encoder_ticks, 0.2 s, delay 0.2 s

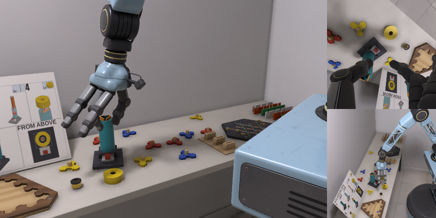R joints -11 29 -9 120 25 22 -118, 661 55 158, 17 9 -98, -16 99 6, 41, tips 0 -33 176, 30 121 160, 0 31 178, -30 124 158. Torso joints 484. Camera 39 507 424, 64 -71 -30, -75 -66 -2
1927,2381,1944,3414,2328,2304,708,41,0,-33,176,30,121,160,0,31,178,-30,124,158,484

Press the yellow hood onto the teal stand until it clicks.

1973,2432,2042,3469,2313,2214,542,71,0,-49,176,30,124,157,0,46,178,-30,126,156,484
